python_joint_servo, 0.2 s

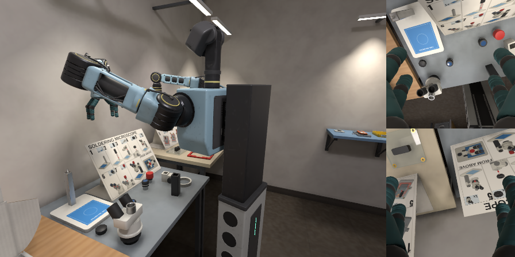R joints 109 27 -98 68 106 -97 -50, 564 -160 377, 0 0 -100, 0 100 0, 112, tips 19 -66 131, 19 66 131, -19 66 131, -19 -66 131. L joints 124 39 -111 82 -65 96 -51, 517 215 412, 0 0 -100, -2 -100 0, 96, tips 19 56 131, 19 -56 131, -19 -56 131, -19 56 131. Torso joints 724. Base. Camera -373 651 559, 61 -76 -22, -78 -63 1
right.servo_j([1.909, 0.467, -1.716, 1.179, 1.843, -1.695, -0.864])
right.gripper.move(0.112)
right.move_thumb(0.019, -0.066, 0.131)
right.move_index(0.019, 0.066, 0.131)
right.move_middle(-0.019, 0.066, 0.131)
right.move_ring(-0.019, -0.066, 0.131)
left.servo_j([2.168, 0.680, -1.931, 1.440, -1.129, 1.667, -0.893])
left.gripper.move(0.096)
left.move_thumb(0.019, 0.056, 0.131)
left.move_index(0.019, -0.056, 0.131)
left.move_middle(-0.019, -0.056, 0.131)
left.move_ring(-0.019, 0.056, 0.131)
torso.move(0.724)
base.move(0.000, 0.000, 0.000)

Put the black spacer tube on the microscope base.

right.servo_j([1.910, 0.468, -1.716, 1.182, 1.843, -1.694, -0.863])
left.servo_j([2.154, 0.732, -1.931, 1.681, -1.148, 1.576, -0.772])
left.gripper.move(0.077)
left.move_thumb(0.019, 0.045, 0.131)
left.move_index(0.019, -0.046, 0.132)
left.move_middle(-0.019, -0.046, 0.132)
left.move_ring(-0.019, 0.046, 0.131)
